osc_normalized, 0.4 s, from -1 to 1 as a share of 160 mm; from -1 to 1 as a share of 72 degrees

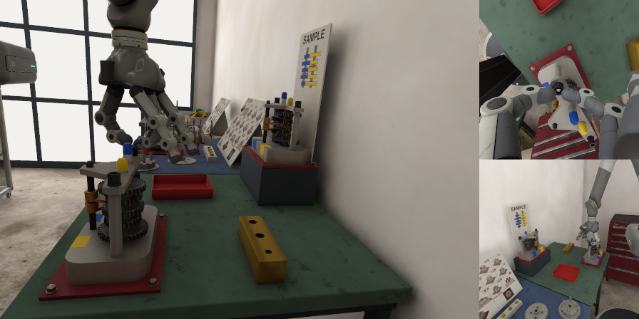R 373 -137 172, 2 -1 -100, 75 -66 2, 8, tips 0 -17 158, 30 111 167, 0 14 161, -30 111 168. Base. Camera 356 -711 300, 37 89 -25, 93 -37 8

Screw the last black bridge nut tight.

[0.003, -0.004, -0.001, 0.003, 0.001, -0.044, 0.82, 0.000, -0.052, 0.018, 0.000, 0.036, -0.024, 0.000, 0.078, 0.031, 0.000, 0.036, -0.024, 0.000, 0.000, 0.000]
